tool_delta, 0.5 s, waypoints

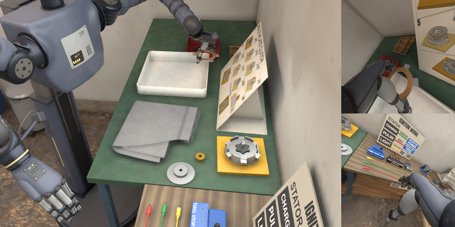R -299 653 443, 0 100 0, 87 0 -49, 96, tips 15 -12 123, 21 106 124, 4 106 125, -13 107 122, -28 104 102. L 140 766 1301, -2 100 4, -61 2 -79, 96, tips 15 20 119, 21 -115 119, 4 -114 122, -12 -107 121, -28 -105 102. Camera 1705, -2 65 76, 100 4 0

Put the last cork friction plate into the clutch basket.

R500500500 L563611495501501542500t498496501i500506502m501506501r500500500l500500500
